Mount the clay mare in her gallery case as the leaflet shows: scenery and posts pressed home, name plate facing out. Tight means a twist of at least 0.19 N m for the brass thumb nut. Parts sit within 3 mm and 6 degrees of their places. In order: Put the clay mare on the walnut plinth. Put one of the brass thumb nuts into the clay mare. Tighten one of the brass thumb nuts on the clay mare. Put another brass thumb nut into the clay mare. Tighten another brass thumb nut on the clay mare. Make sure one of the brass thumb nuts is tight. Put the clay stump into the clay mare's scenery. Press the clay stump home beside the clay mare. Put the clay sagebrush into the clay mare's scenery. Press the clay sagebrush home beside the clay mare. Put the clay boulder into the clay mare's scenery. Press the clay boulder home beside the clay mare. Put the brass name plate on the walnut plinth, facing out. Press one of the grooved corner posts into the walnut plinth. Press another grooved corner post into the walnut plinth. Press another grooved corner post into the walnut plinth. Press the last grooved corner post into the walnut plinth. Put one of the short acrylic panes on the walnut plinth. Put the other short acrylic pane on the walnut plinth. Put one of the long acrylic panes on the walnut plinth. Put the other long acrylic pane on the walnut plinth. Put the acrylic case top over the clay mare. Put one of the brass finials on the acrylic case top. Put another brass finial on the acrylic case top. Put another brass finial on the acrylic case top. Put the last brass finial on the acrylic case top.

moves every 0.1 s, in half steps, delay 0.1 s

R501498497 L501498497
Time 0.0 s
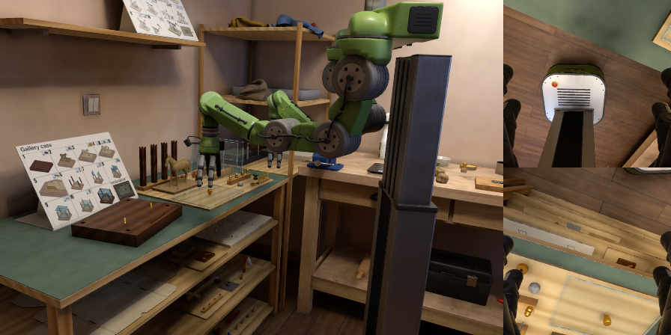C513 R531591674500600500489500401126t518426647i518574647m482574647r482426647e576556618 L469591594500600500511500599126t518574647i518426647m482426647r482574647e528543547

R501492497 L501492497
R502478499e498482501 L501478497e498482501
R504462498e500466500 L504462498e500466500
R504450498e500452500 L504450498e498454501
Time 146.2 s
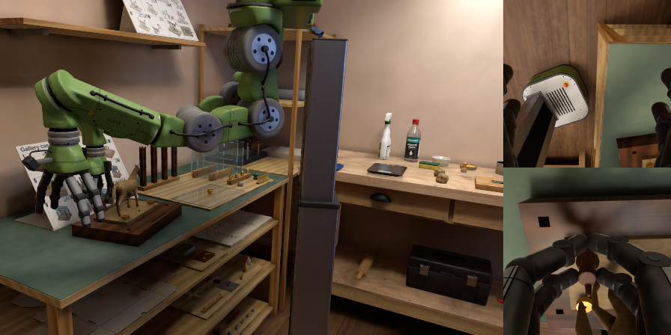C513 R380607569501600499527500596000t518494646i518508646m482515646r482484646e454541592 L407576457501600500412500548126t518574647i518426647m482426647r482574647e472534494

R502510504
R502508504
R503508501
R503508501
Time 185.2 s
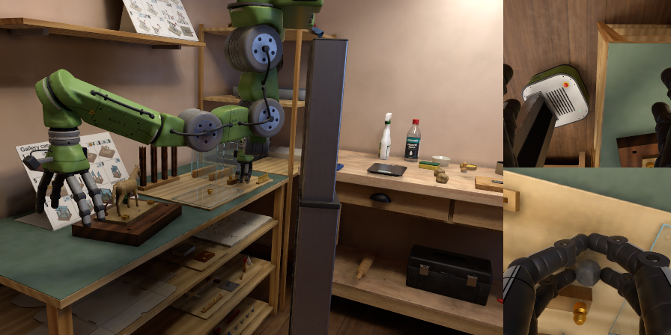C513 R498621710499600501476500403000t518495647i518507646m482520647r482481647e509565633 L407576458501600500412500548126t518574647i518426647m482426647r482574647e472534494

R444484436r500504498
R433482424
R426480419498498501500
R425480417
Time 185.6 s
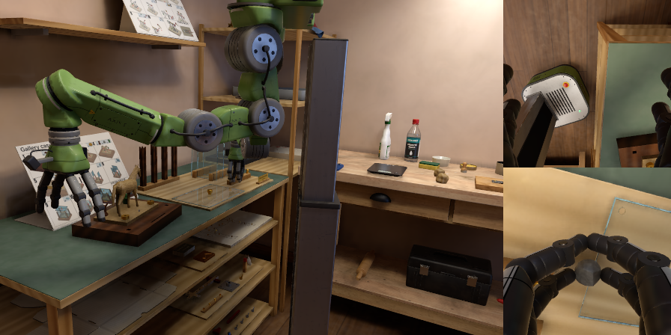C513 R487618698500600501476501403000t518494646i518507646m482520647r482480646e508566624 L407576457501600500412500548126t518574647i518426647m482426647r482574647e472534494

R428480418497498499500
R429480417497498499500
R429482417
R429482415496498502500
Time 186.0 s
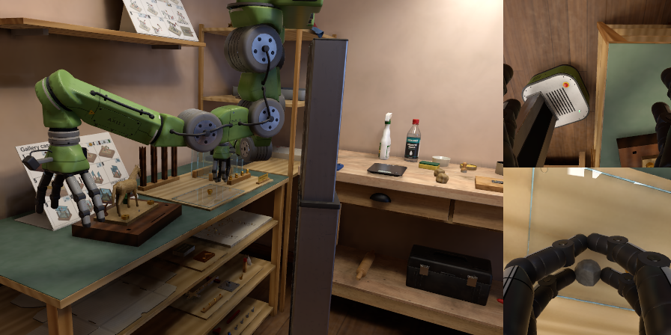C513 R472614680501600501477501403000t518494646i518507646m482520647r482480646e509567615 L407576457501600500412500548126t518574647i518426647m482426647r482574647e472534494

R430480414496496500500
R431480411
R434482412498498501500
R435482410498496501500t500502499
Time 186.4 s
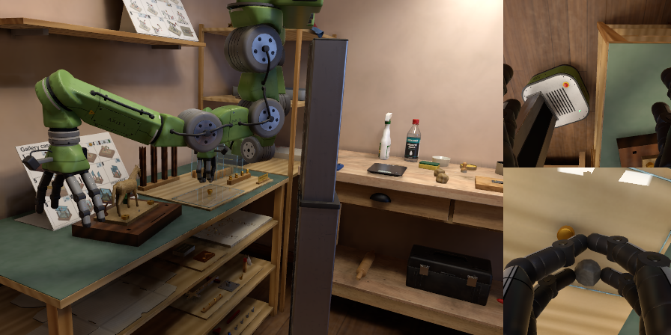C513 R457610662502600500479500402000t518494646i518507646m482520647r482480646e511566611 L407576457501600500412500548126t518574647i518426647m482426647r482574647e472534494

R438484408i500497498
R442484406498496501500
R445484402i500497499
R446486402499496503500i500497499
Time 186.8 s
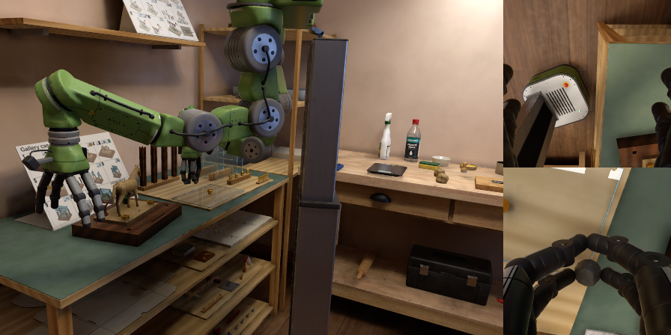C513 R445606642502600500481501402000t518494646i518507646m482520647r482481646e510566611 L407576457501600500412500548126t518574647i518426647m482426647r482574647e472534494

R450490400
R452494399499496503500
R454498398
R454502398499496503500
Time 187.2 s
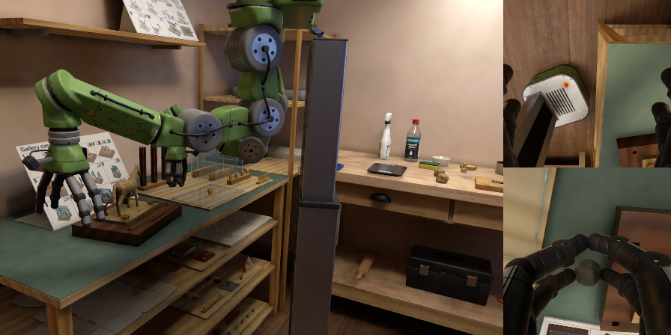C513 R434604621501600501484501401000t518494646i518507646m482520647r482481646e506566611 L407576457501600500412500548126t518574647i518426647m482426647r482574647e472534494

R453506396
R452510399496498502500
R454512402496498502500
R454514409
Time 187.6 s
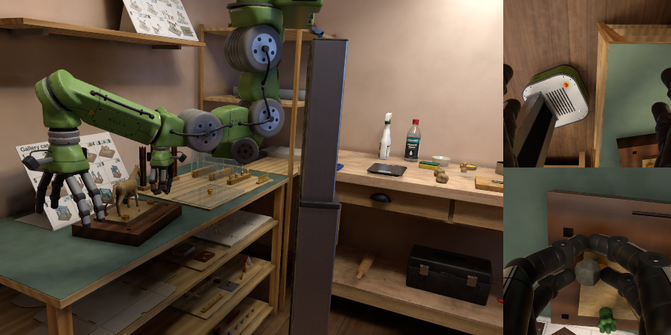C513 R425606600501600501485502401000t518494646i518507646m482520647r482481646e497566608 L407576457501600500412500548126t518574647i518426647m482426647r482574647e472534494

R462512423
R470510439
R479508459t500503499i500496499
R488504477
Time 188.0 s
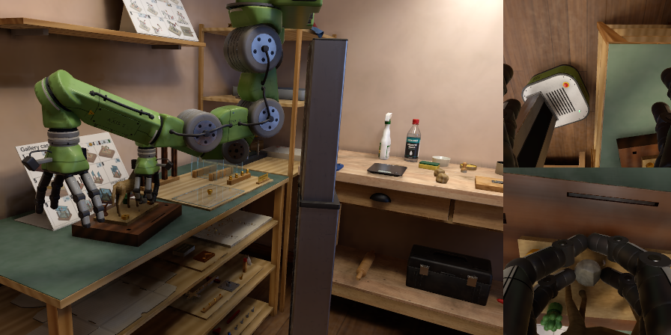C513 R417609583501600501486501401000t518494646i518507646m482520647r482481646e488565603 L407576457501600500412500548126t518574647i518426647m482426647r482574647e472534494

R496502491499498503500
hold
hold
hold
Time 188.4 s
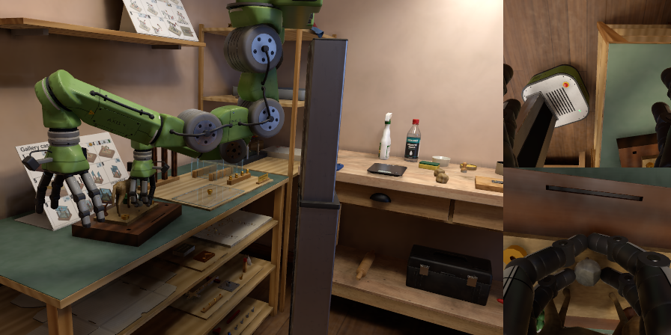C513 R415610579500600501487501401000t518494646i518507646m482520647r482481646e487565602 L407576457501600500412500548126t518574647i518426647m482426647r482574647e472534494

hold
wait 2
R502498504
hold
hold
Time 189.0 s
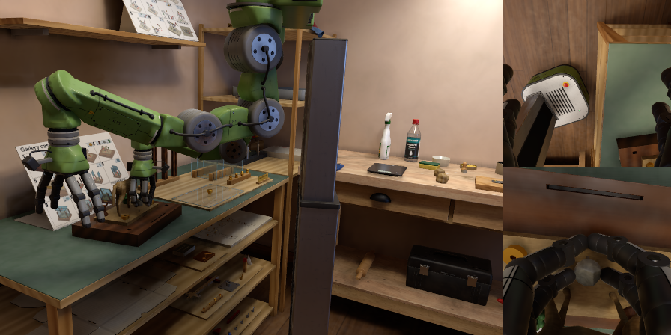C513 R415610580499600501487501401000t518494646i518507646m482520647r482481646e487565602 L407576457501600500412500548126t518574647i518426647m482426647r482574647e472534494

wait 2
R503504501499500498500
R503508501
R503510501
R503510501i500497498
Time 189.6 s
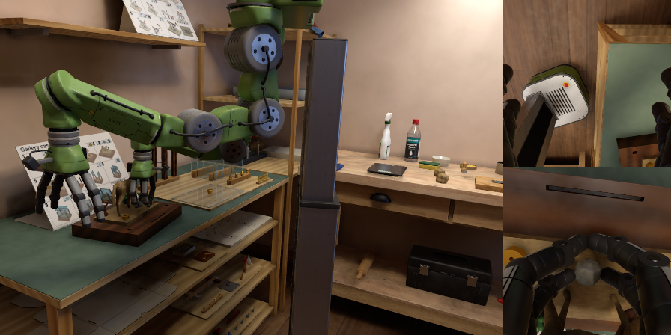C513 R415611580500600500487500401000t518494646i518507646m482520647r482481646e487565602 L407576457501600500412500548126t518574647i518426647m482426647r482574647e472534494

R502512504t500502499
R504510503
R504510503
R503508501
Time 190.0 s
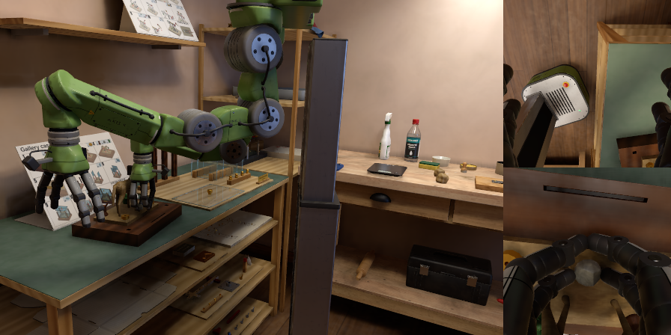C513 R415613580500600500487500401000t518494646i518507646m482520647r482481646e487565602 L407576457501600500412500548126t518574647i518426647m482426647r482574647e472534494

R501508502
hold
R503502501
hold
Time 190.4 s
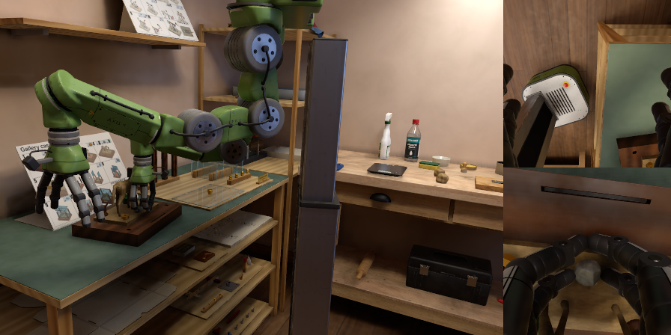C513 R415615580501600500487500401000t518494646i518507646m482520647r482480646e487565602 L407576457501600500412500548126t518574647i518426647m482426647r482574647e472534494

hold
hold
Rt500501499i500498499r500504499
Rt500494500i500504500m500498499r500502500
Rt500486501i500512501m500501500r500499501
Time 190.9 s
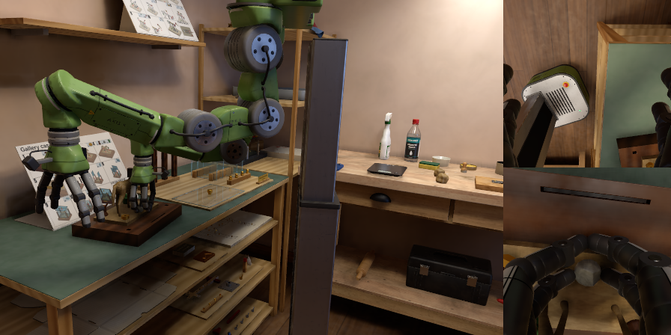C513 R415615580500600500487500401000t518494646i518508646m482520647r482480646e488565602 L407576457501600500412500548126t518574647i518426647m482426647r482574647e472534494

Rt500484501i500515501m500502500r500498500
Rr500498500
hold
hold
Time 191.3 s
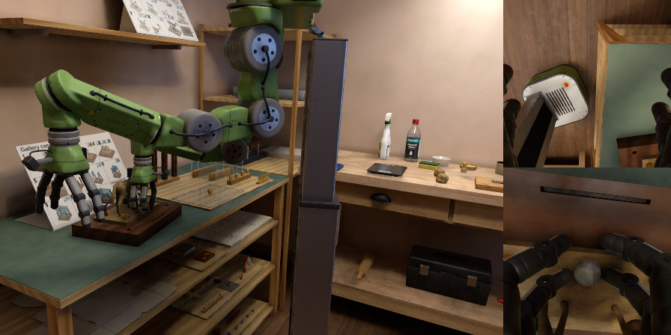C513 R415615580500600500487500401027t518478647i518521647m482522647r482478647e488565602 L407576457501600500412500548126t518574647i518426647m482426647r482574647e472534494

Rt500501500i500501500
R502494504t500501500i500499500
R501484502i500499500
R503476501
R503472501
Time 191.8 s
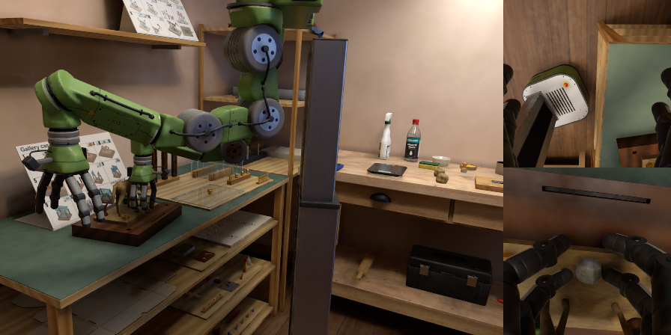C513 R415613580500600500487500401028t518478647i518522647m482522647r482478647e487565602 L407576457501600500412500548126t518574647i518426647m482426647r482574647e472534494

R503478501
R501488502
R501496502
hold
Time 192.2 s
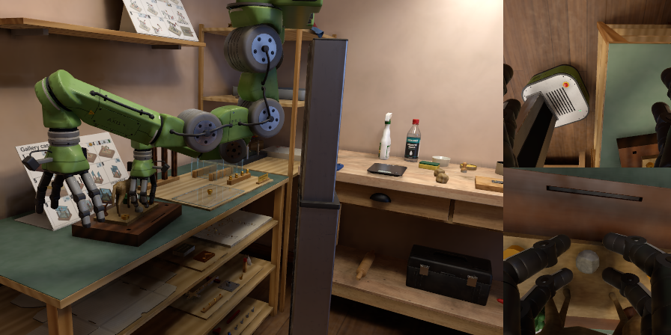C513 R415609580500600500487500401028t518478647i518522647m482522647r482478647e487565602 L407576457501600500412500548126t518574647i518426647m482426647r482574647e472534494

Rt500505500i500495500m500495500r500505500
hold
Rt500505500i500495500m500495500r500505500
Rt500505500i500495500m500495500r500505500
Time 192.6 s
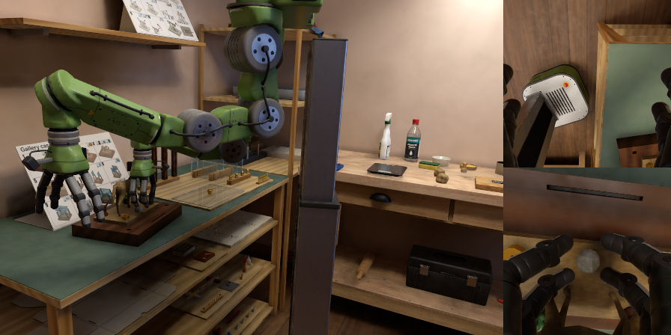C513 R415609580500600500487500401020t518483647i518518647m482518647r482482647e487564602 L407576457501600500412500548126t518574647i518426647m482426647r482574647e472534494

Rt500505500i500495500m500495500r500505500
Rt500505500i500495500m500495500r500505500
Rt500505500i500495500m500495500r500505500
Rt500505500i500495500m500495500r500505500
